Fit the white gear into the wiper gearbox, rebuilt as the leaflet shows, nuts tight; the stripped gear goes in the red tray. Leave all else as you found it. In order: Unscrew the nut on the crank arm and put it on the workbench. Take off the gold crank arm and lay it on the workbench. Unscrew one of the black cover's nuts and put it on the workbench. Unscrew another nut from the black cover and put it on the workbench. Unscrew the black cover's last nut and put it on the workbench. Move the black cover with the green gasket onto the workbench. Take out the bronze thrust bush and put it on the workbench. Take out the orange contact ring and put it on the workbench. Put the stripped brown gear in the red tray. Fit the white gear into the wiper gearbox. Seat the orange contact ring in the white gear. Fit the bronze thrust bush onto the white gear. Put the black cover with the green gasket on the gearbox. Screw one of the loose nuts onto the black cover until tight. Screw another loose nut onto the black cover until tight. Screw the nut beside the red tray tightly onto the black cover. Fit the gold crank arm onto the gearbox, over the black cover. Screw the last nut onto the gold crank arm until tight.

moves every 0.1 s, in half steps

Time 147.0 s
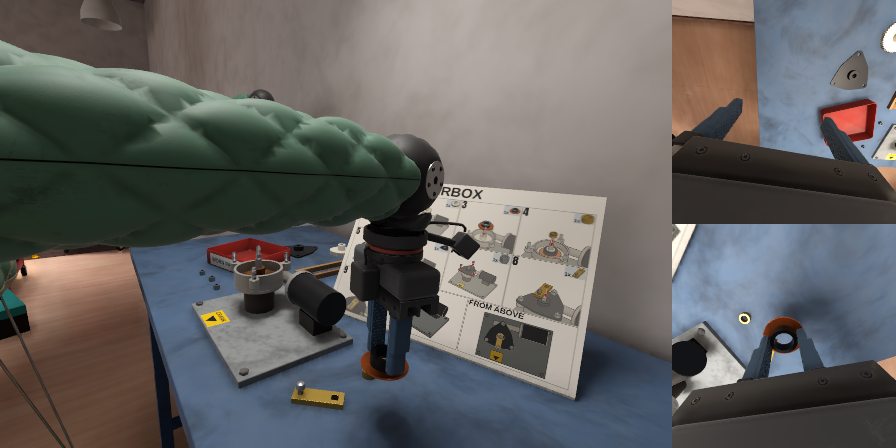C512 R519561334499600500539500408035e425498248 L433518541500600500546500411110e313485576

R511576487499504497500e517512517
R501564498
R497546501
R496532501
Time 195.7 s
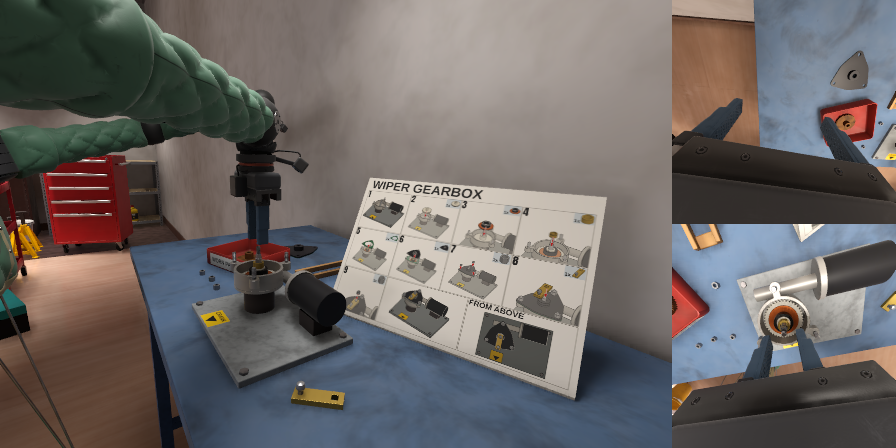C512 R465542397500600500559500420034e441482272 L433518541500600500546500411110e313485576

R498430516e507468528
R498442535
R500464561
R503480582
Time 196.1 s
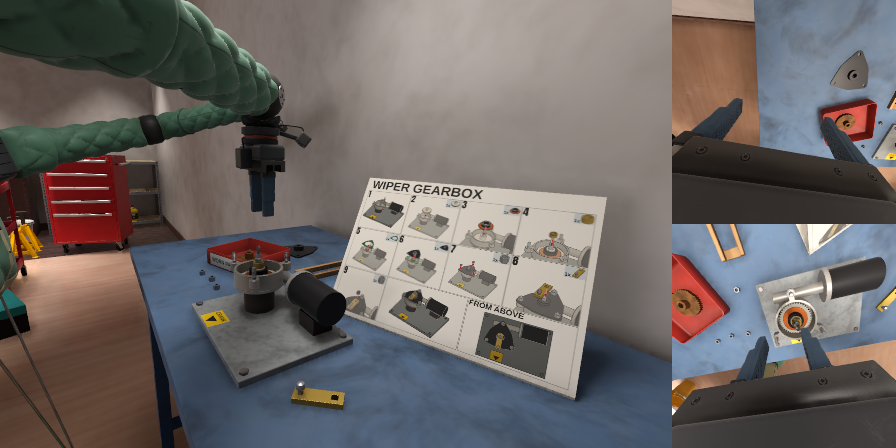C512 R465532404500600500559500420046e443475280 L433518541500600500546500411110e313485576

R504494591e539480599
R504496597e536478602
R502496598e534482607
R502500596e530490606
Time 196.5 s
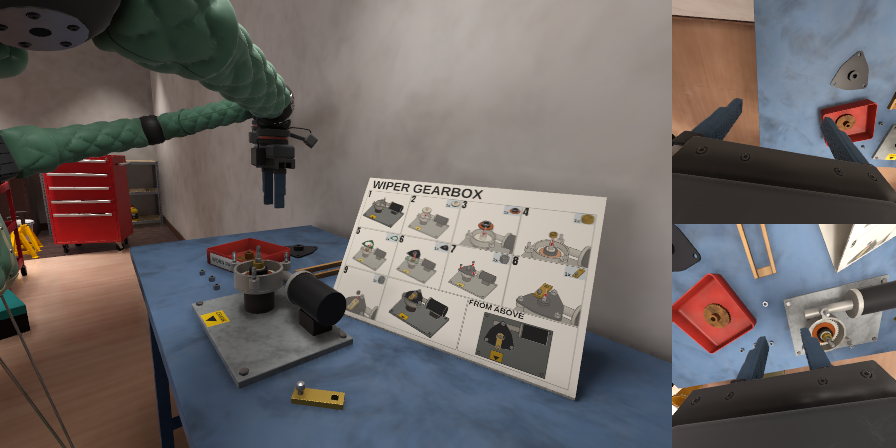C512 R467531428500600500559500420046e450470300 L433518541500600500546500411110e313485576

R503518594e530502606
R503538594e530514606
R505556595e529524610
R505570595e527534611
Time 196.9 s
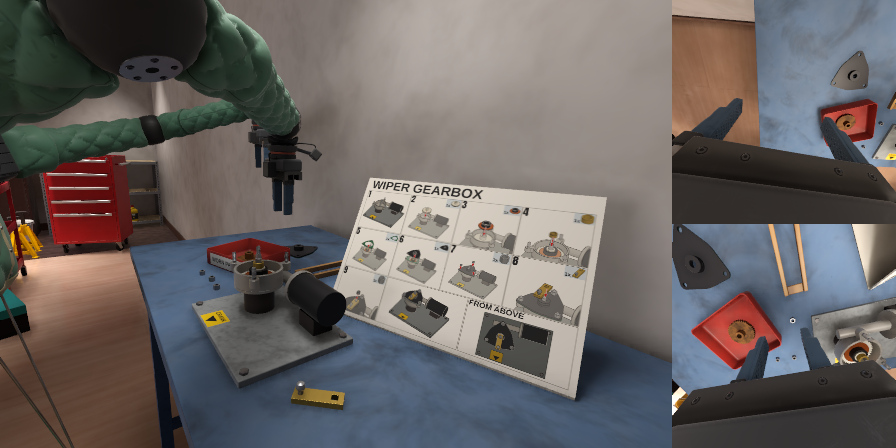C512 R468541449500600499559500420046e456470321 L433518541500600500546500411110e313485576

R505576595e523540610
R505578595e520546613
R505578595e515548615
R505578595
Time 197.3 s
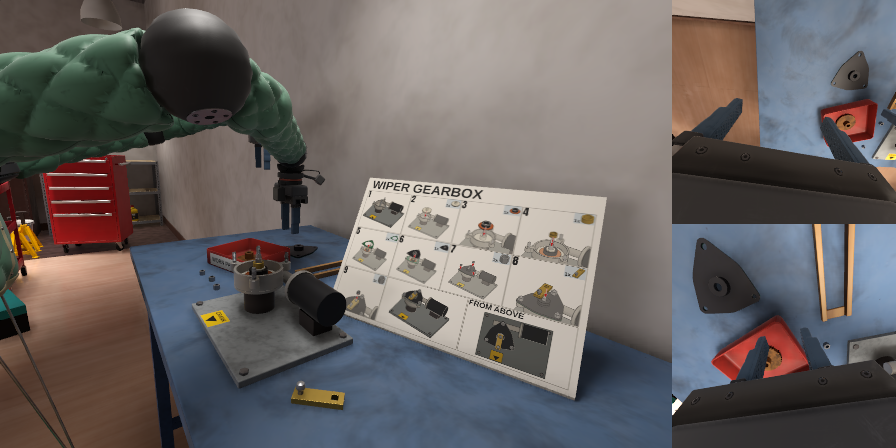C512 R469556468500600499559500420046e459478344 L433518542500600500546500411110e313485576

R505572593
R505566595
R506548591
R504526584e488536602
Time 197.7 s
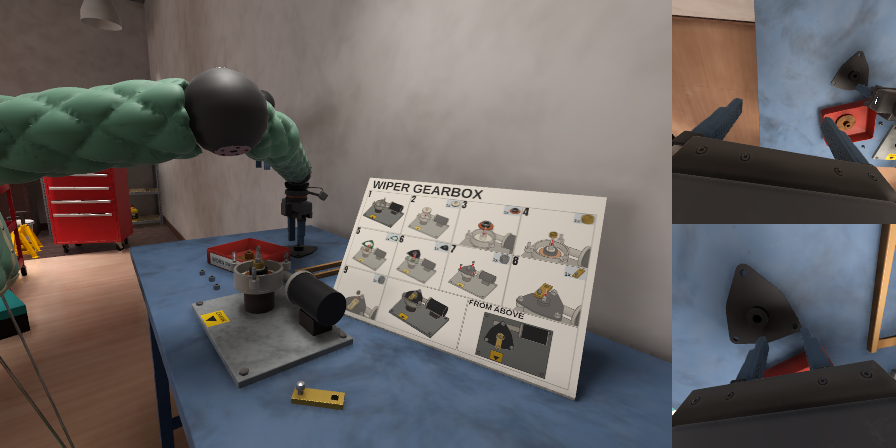C512 R471571491500600499559500420046e459487366 L433518542500600500546500411110e313485576

R503508563e487524580
R502500541e489520562
R502496518
hold
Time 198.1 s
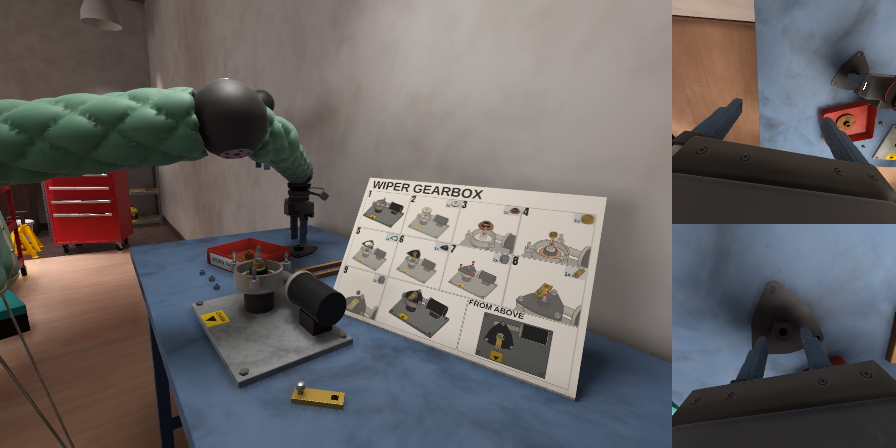C512 R471572500500600500559500420046e457488376 L433518541500600500546500411110e313485576

hold
hold
hold
hold
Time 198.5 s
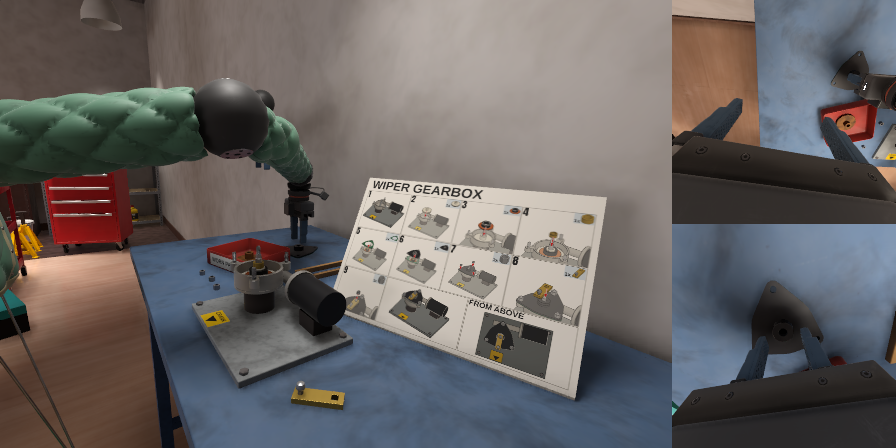C512 R471572500500600500559500420046e457488376 L433518542500600500546500411110e313485576

hold
R501496496
hold
R499496496
hold
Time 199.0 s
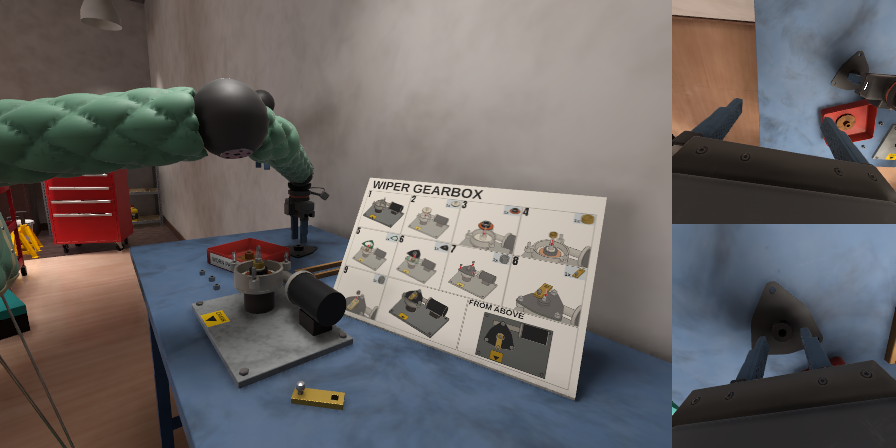C512 R472572500500600500559500420046e457488376 L433518542500600500546500411110e313485576

hold
R498516499
R496532501
R496532499500502500500
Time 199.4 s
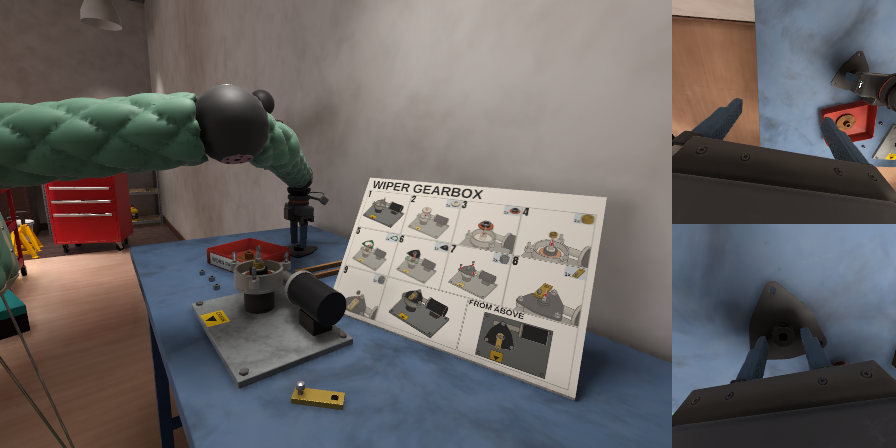C512 R471577500500600500559500419046e457490376 L433518542500600500546500411110e313485576

R499520497
R499508497
hold
hold
R499496497500500500477
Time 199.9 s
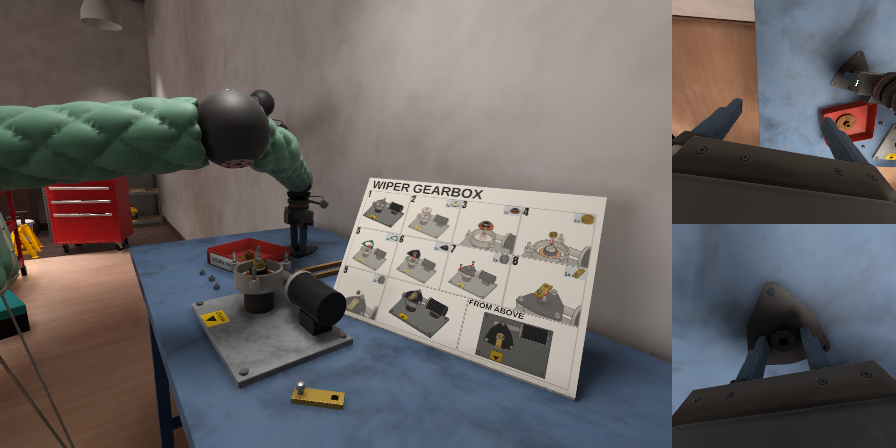C512 R471579500500600500559500419046e458492377 L433518541500600500546500411110e313485576

hold
hold
hold
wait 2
R499490497
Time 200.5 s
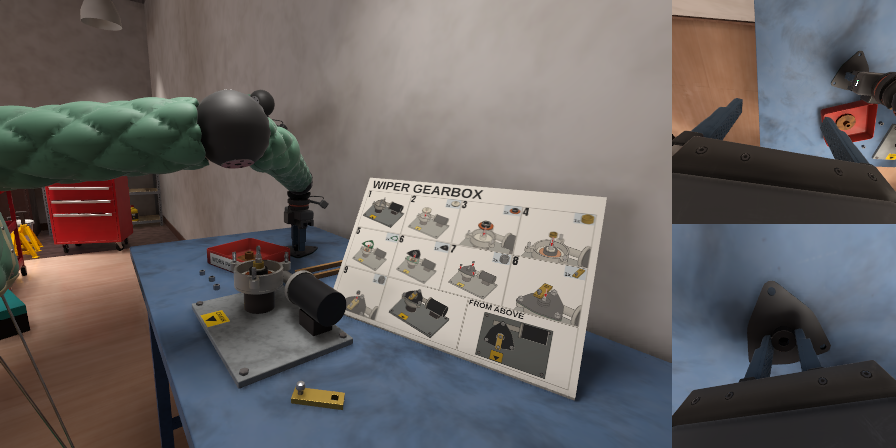C512 R471579500500600500559500419031e457492377 L433518542500600500546500411110e313485576

R499480497
R499472497
R499472497
R499480497
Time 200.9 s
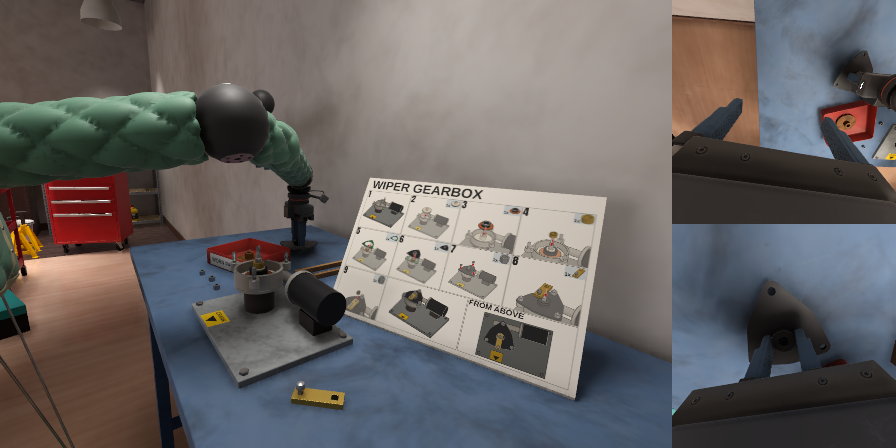C512 R471574500500600500559500419031e457490376 L433518541500600500546500411110e313485576

hold
hold
hold
R498476480
R498454459
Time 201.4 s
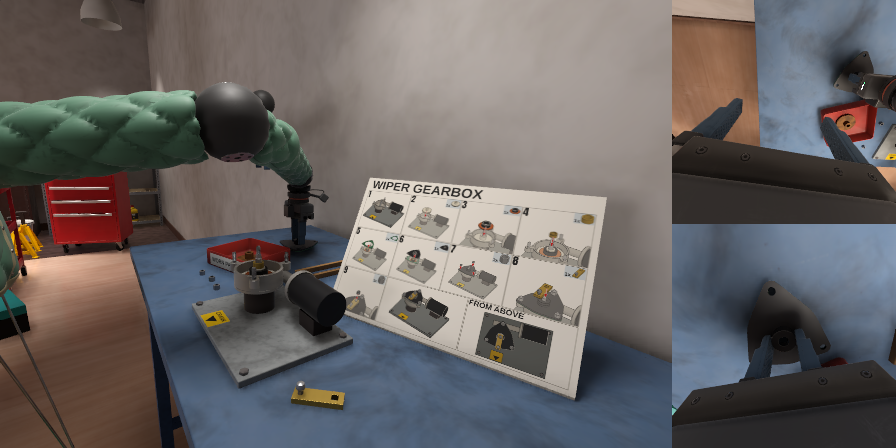C512 R471572499500600499559500419031e457489375 L433518542500600500546500411110e313485576

R495432435e506470447
R494422415e506462430
R493418404e505464419
R493416400e503468414
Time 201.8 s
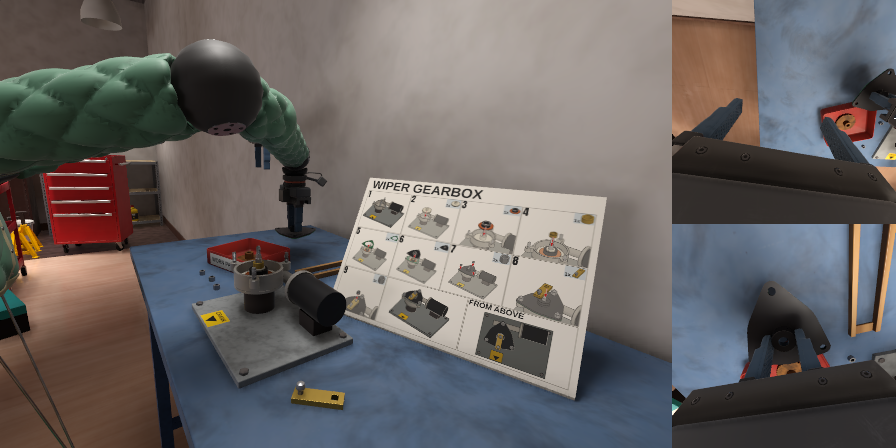C512 R470559485501600500559500419031e459479357 L433518541500600500546500411110e313485576

R493416398e499470413
R493418398e495472411
R493422398e492476414
R494430396e490482409
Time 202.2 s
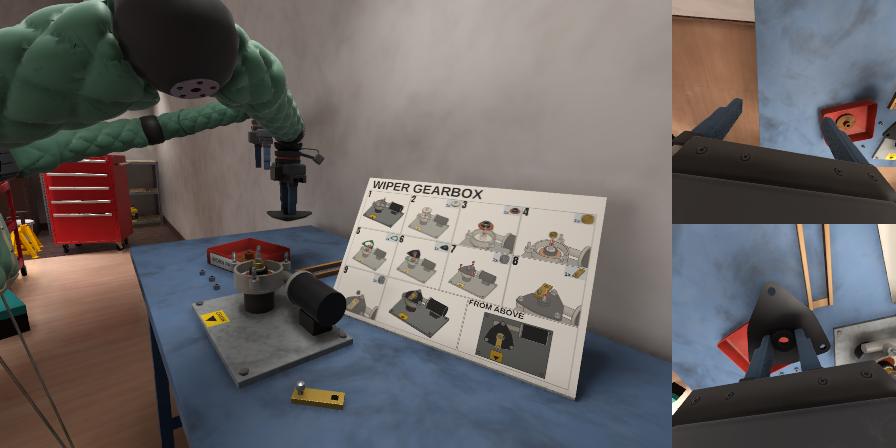C512 R469540461501600500559500419031e457470335 L433518542500600500546500411110e313485576

R494452396e490494409
R493474398e489504416
R494488396e489512416
R493494400e488518415
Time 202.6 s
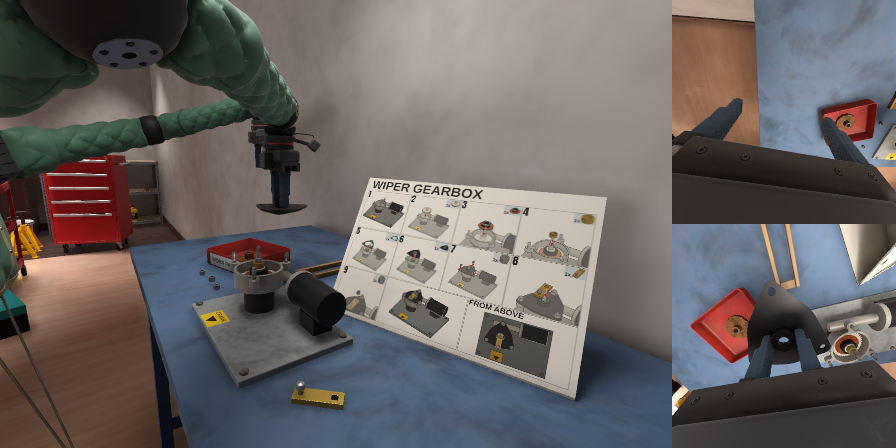C512 R467534439500600500559500419031e453469313 L433518541500600500546500411110e313485576

R494498396500498500500e484520414
R494498396e479522414
R492496397e477522415
R491496399e474524419
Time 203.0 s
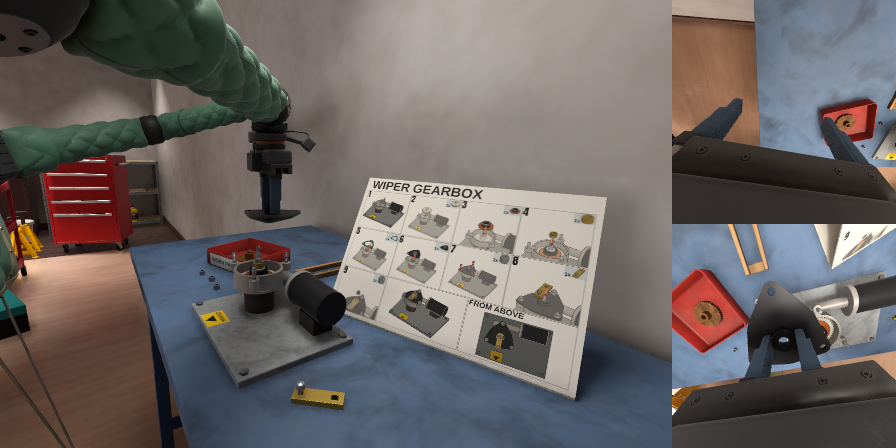C512 R466534417501600501559500420031e448473291 L433518541500600500546500411110e313485576

R493498404e473526425
R494502415e476528436
R495518437e484526456
R495536460e493526476
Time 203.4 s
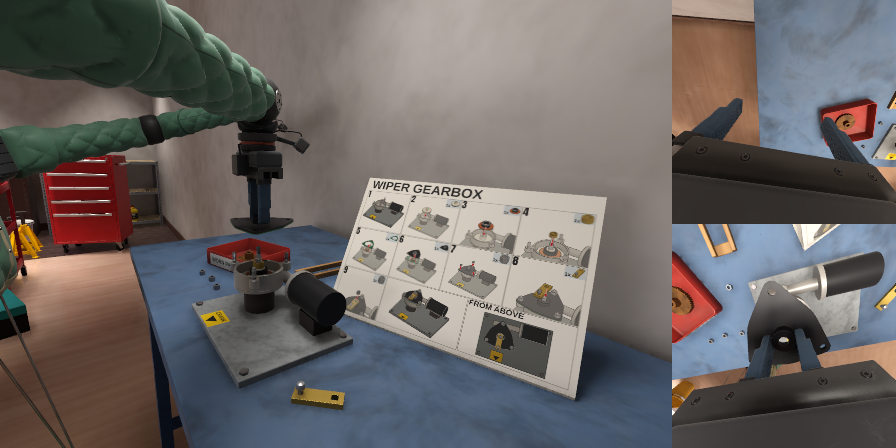C512 R465534400500600501560500420031e441478274 L433518541500600500546500411110e313485576

R498544480e503522497
R498540495
R497532501
R497520501
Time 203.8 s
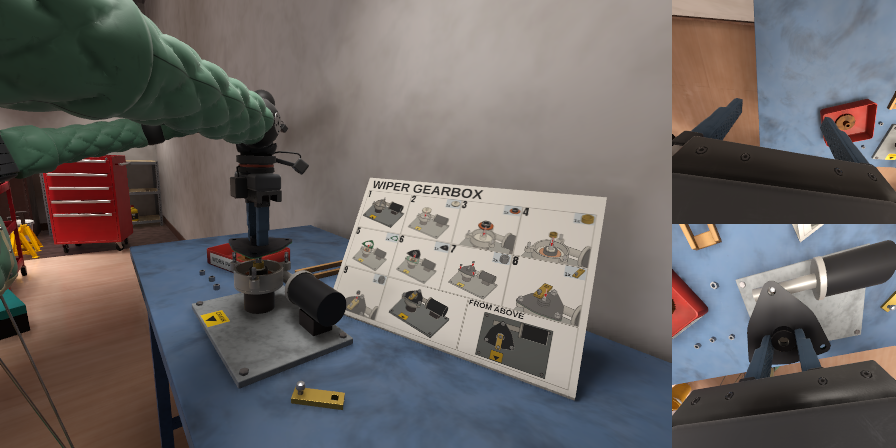C512 R465545397500600500560500420031e441482272 L433518541500600500546500411110e313485576

R498506499
hold
hold
hold
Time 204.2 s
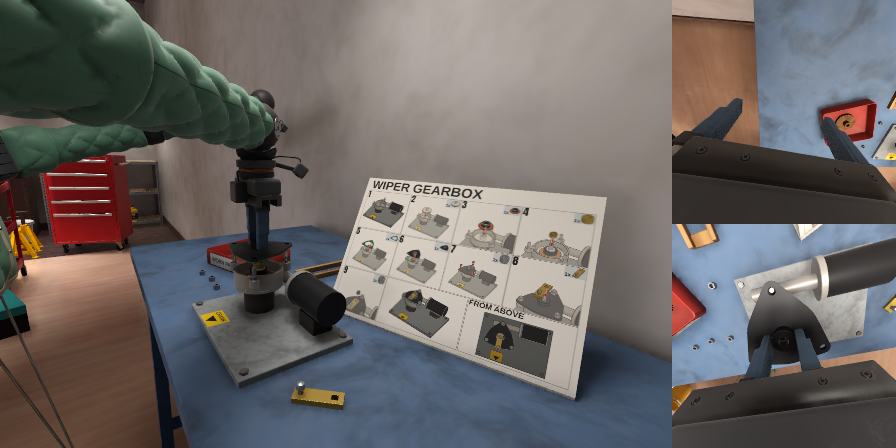C512 R465546396500600500559500420031e441483272 L433518541500600500546500411110e313485576

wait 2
R496498501
R495498502
R497496503
hold
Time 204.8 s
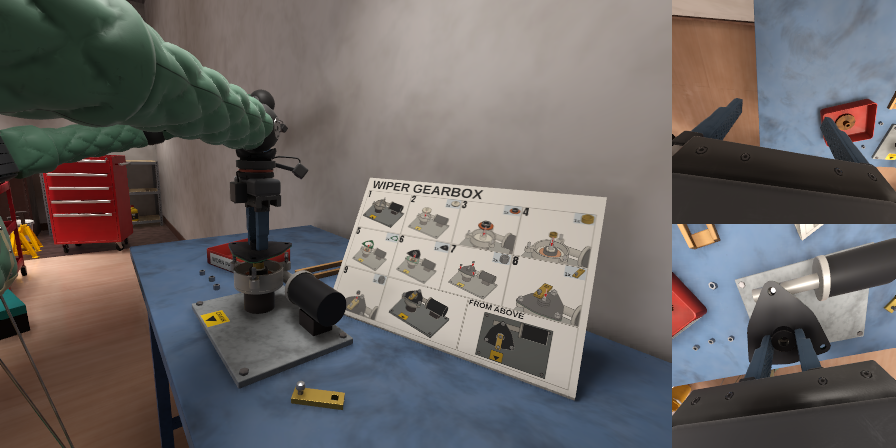C512 R465546397500600500559500420031e441483273 L433518541500600500546500411110e313485576

hold
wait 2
R496498499
hold
R496500499
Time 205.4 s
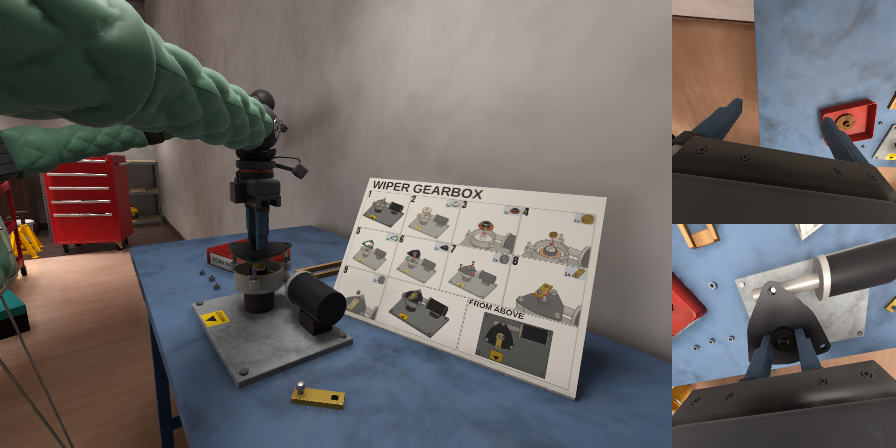C512 R465546397500600500559500420031e441483272 L433518541500600500546500411110e313485576

R496504499
R498506499
R498508499
R498508499
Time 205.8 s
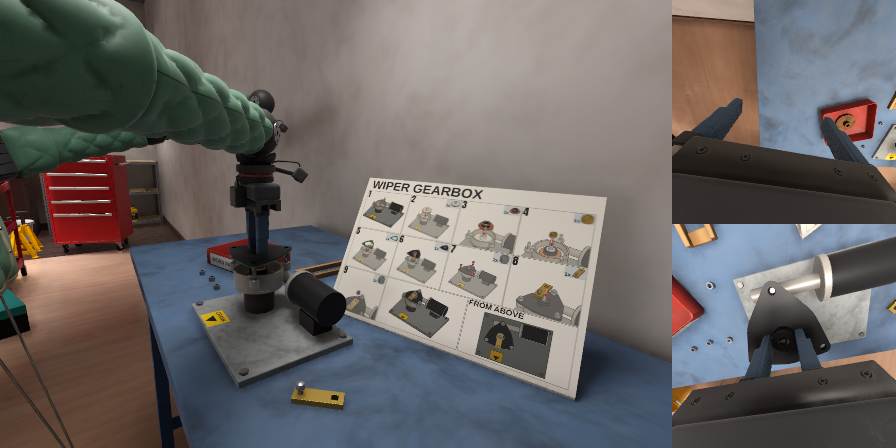C512 R465549397500600500559500420031e441484272 L433518541500600500546500411110e313485576

R496508499
R496508501
R497508501
R498508499
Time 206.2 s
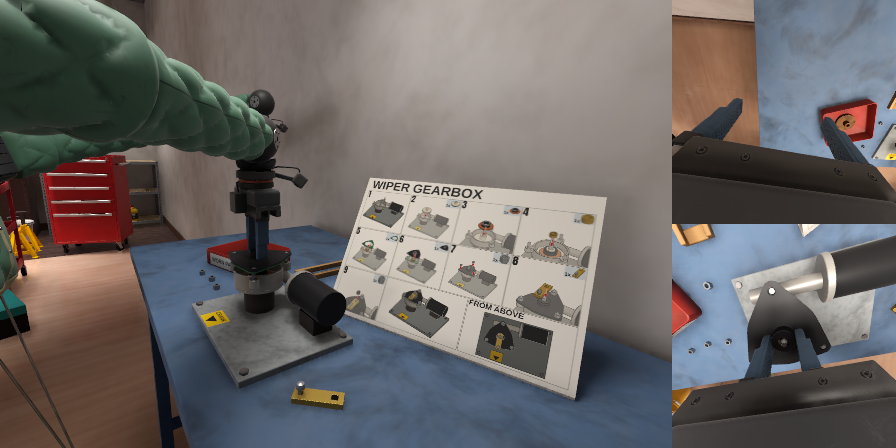C512 R465551397500600500559500420031e442485272 L433518541500600500546500411110e313485576

R498508499
R498506499
hold
R497498501
R497498501
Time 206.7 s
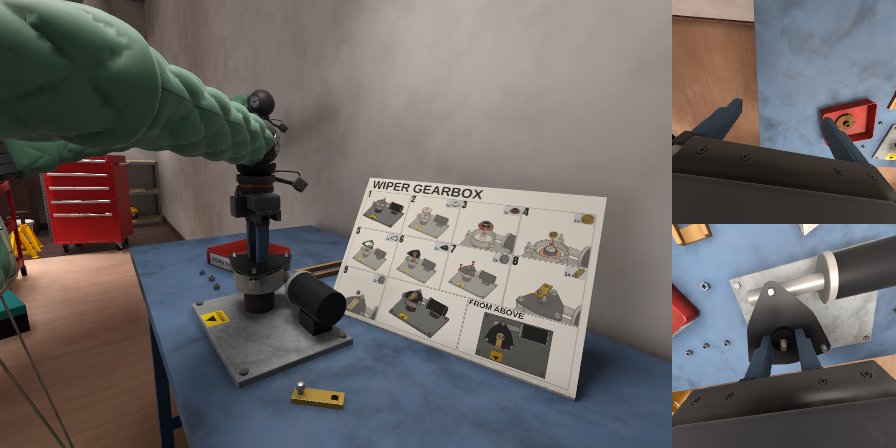C512 R465553397500600500559500420031e442486272 L433518541500600500546500411110e313485576

hold
R496498499
R496498499
hold
R498498499
hold
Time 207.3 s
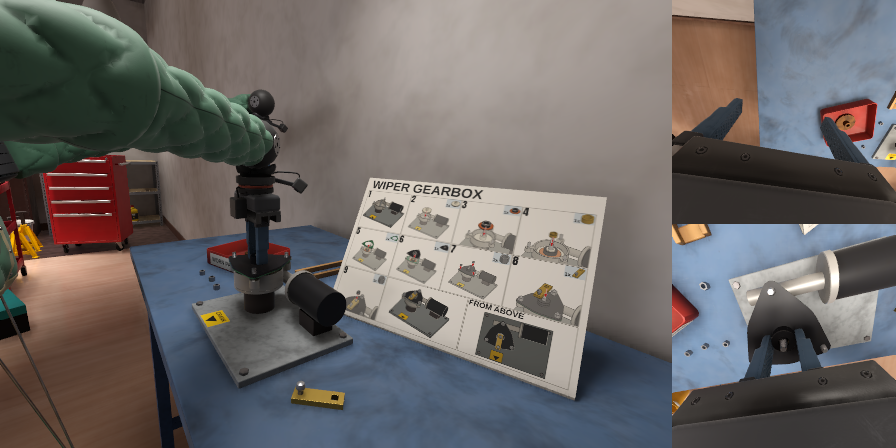C512 R465553397500600500559500420031e442486272 L433518541500600500546500411110e313485576

R498500499
R497502501e507496511
R497504501
R497502501
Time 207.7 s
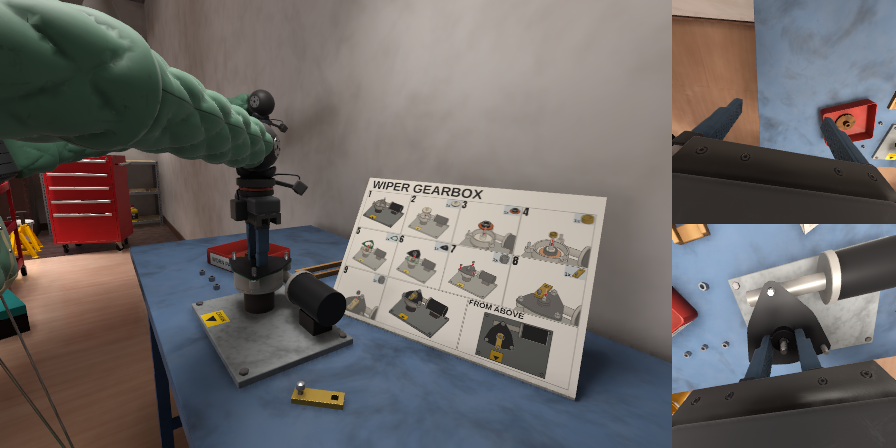C512 R465554397500600500559500420031e442485273 L433518541500600500546500411110e313485576

hold
hold
R498498499500500500515
hold
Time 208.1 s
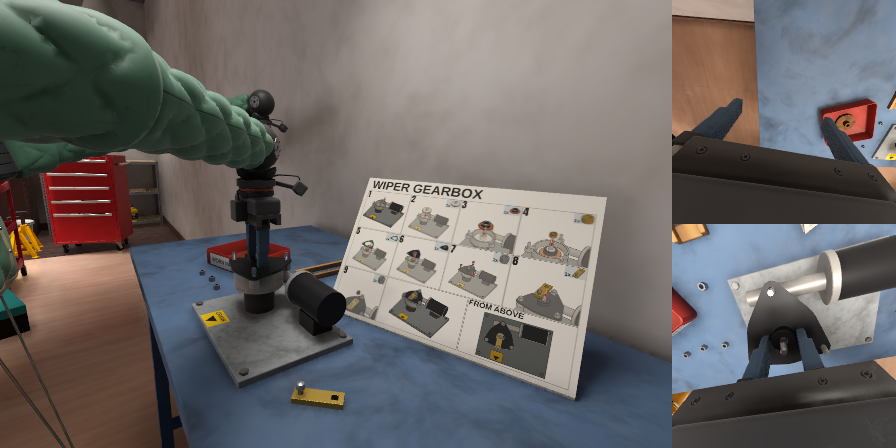C512 R465555397500600500560500420045e442485273 L433518541500600500546500411110e313485576

hold
hold
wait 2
R496478499
R496460499
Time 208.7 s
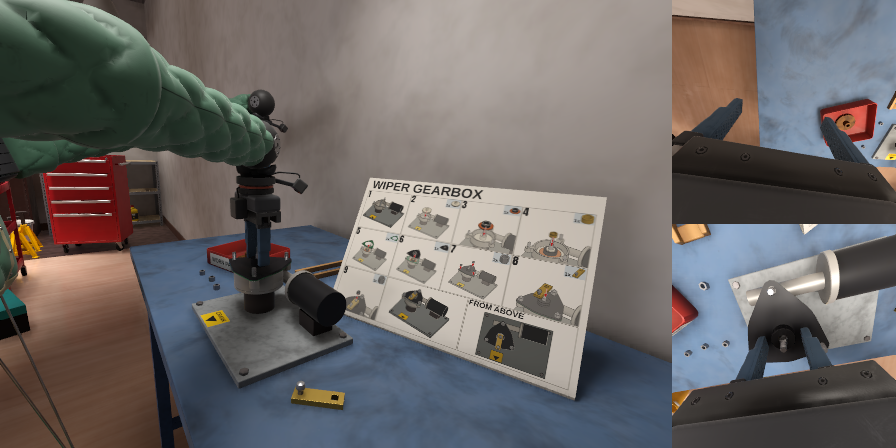C512 R465552397500600500559500420046e442485273 L433518541500600500546500411110e313485576

R497448501
R497444501500500500478
R492440506500502500500e503476516
R485440512500504500500e505470523
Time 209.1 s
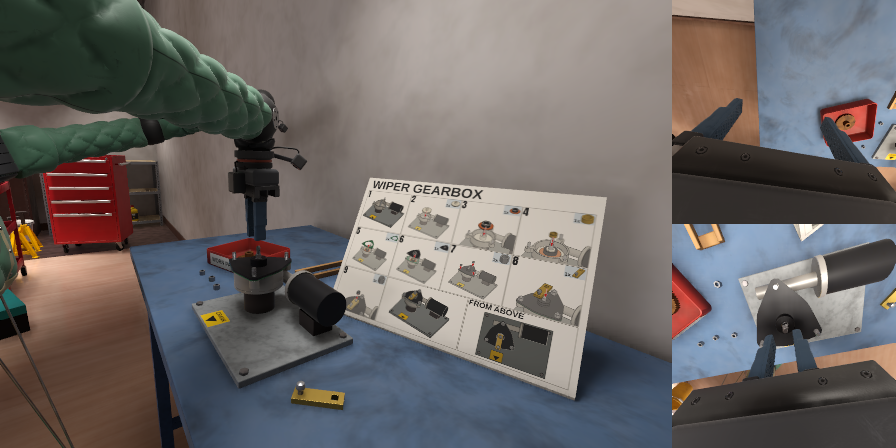C512 R464542397500600500559500419025e441481273 L433518541500600500546500411110e313485576

R469460527500506500500
R452486545500508500500
R439516559500508500500
R432544567500508500500e535492574
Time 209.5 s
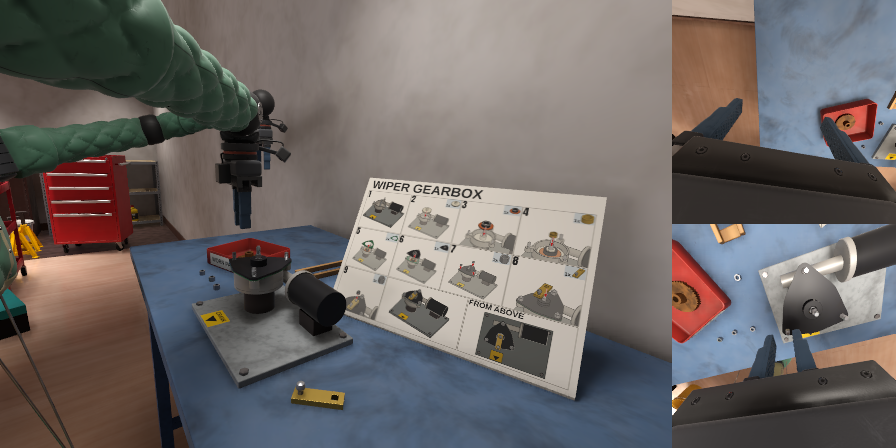C512 R453540408500600500554500416024e444477280 L433518541500600500546500411110e313485576

R430562567500506500500e537496583
R425572567500506500500e540506586
R428574566500508500500e540514592
R431576565502508501500e538520598
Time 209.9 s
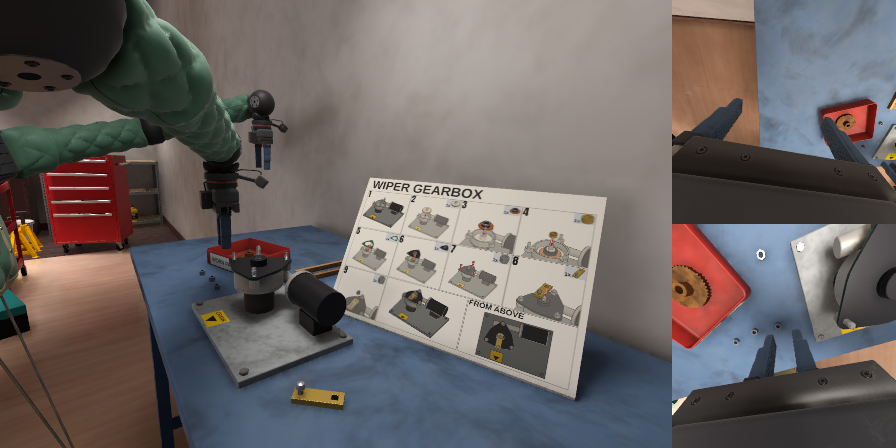C512 R440554421500600499550499413024e451477298 L433518541500600500546500411110e313485576

R434576562502506501500e535522593
R441572553502506501500e530526589
R458558536502506501500
R473544522500506500500
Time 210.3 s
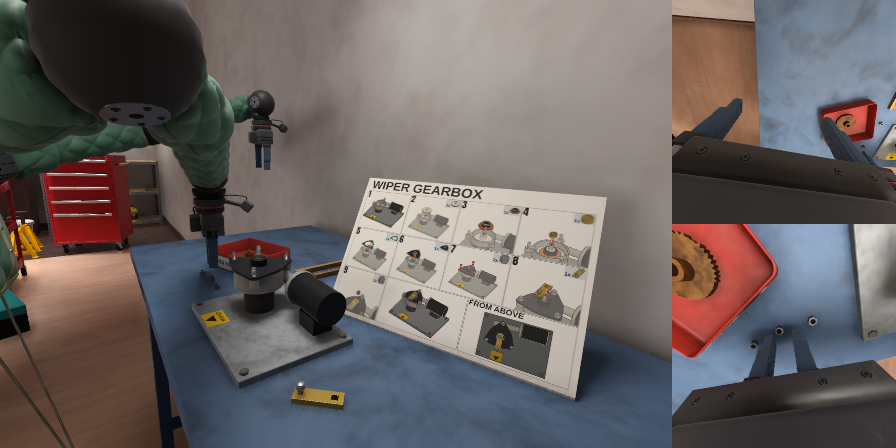C512 R427571433500600499545500411024e457480315 L433518542500600500546500411110e313485576

R488522509
R496504499
hold
hold
